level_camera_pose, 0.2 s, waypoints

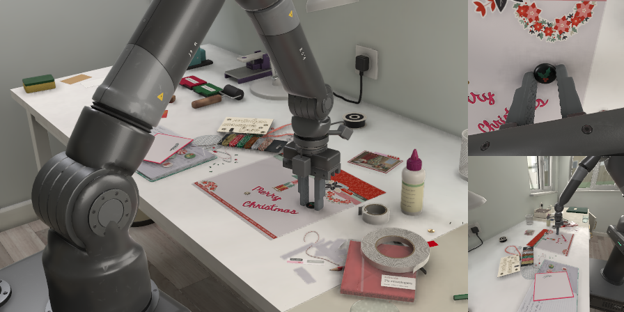R 124 689 1239, 0 100 0, 76 0 -65, 25. Camera 702, -2 42 91, 100 5 0
R531672560500600500576500435025

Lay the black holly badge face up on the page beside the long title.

R531672560500600500576500435040
